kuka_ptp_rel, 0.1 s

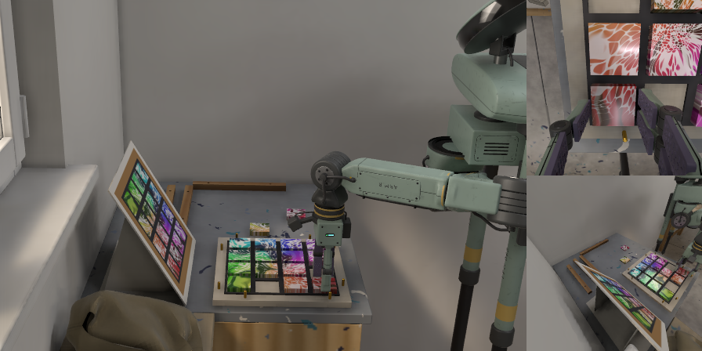R joints -99 108 79 128 70 87 -30, 535 194 48, 0 0 -100, 1 -100 0, 53. Torso joints 544. Base. Camera 707 1609 847, -2 -93 -37, -100 1 3

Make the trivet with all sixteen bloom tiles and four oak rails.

PTP_REL {A1 0.64, A2 0.26, A3 -0.96, A4 0.29, A5 -0.74, A6 0.42, A7 0.68}
GRIP(52.7)
